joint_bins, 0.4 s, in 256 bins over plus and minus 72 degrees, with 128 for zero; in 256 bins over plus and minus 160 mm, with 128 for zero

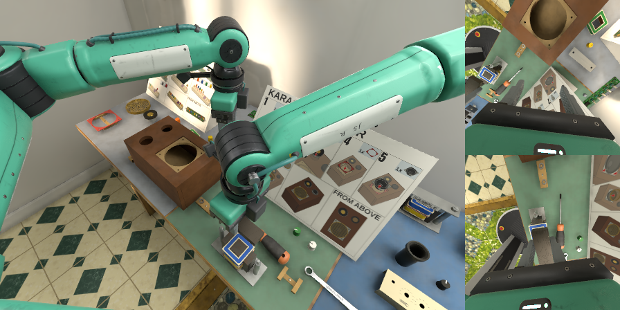R joints 110 14 -106 127 -82 70 57, 353 9 160, 1 0 -100, 79 -62 1, 32. L joints 96 25 -87 99 96 -95 -24, 564 51 228, 0 0 -100, 99 -14 0, 76. Torso joints 588. Base. Camera 135 7 598, 68 5 -73, 8 -100 0

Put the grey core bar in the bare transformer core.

122 123 121 126 118 124 133 56 128 128 128 128 128 128 128 177 128 128 128 128
